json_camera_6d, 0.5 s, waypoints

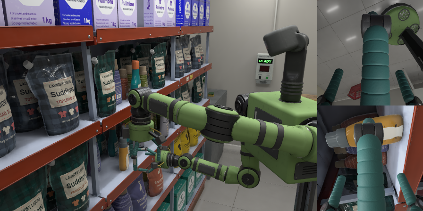R -88 255 1390, -93 -1 36, 23 77 60, 102. L -57 194 972, 0 96 28, 31 -26 91, 102. Camera 710, 0 -96 -27
{"right": {"position": [-0.088, 0.255, 1.390], "rotation": [0.285, -0.638, 0.716, 0.229, 0.770, 0.595], "gripper": 0.102}, "left": {"position": [-0.057, 0.194, 0.972], "rotation": [-0.952, -0.083, 0.295, 0.306, -0.263, 0.915], "gripper": 0.102}}

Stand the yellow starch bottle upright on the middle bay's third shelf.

{"right": {"position": [-0.085, 0.254, 1.388], "rotation": [0.287, -0.637, 0.716, 0.225, 0.771, 0.596], "gripper": 0.102}, "left": {"position": [-0.057, 0.195, 0.972], "rotation": [-0.952, -0.083, 0.293, 0.305, -0.264, 0.915], "gripper": 0.102}}
